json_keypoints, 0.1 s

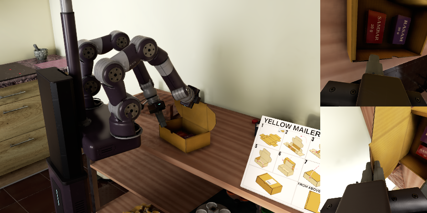R 495 -87 239, 76 45 -47, -53 -1 -85, 6. L 391 55 87, 15 -42 -90, -6 -91 41, 0. Base. Camera -522 -1378 845, 49 79 -36, 84 -54 -3
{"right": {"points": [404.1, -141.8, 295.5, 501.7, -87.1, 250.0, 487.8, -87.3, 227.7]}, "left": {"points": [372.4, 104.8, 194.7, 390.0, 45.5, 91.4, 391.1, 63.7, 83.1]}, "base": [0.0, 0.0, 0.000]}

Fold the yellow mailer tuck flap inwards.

{"right": {"points": [422.1, -142.4, 309.3, 510.7, -86.4, 250.0, 498.1, -86.5, 234.5]}, "left": {"points": [377.3, 114.6, 220.4, 395.2, 56.1, 116.7, 397.1, 74.3, 108.7]}, "base": [0.0, -0.2, 0.000]}
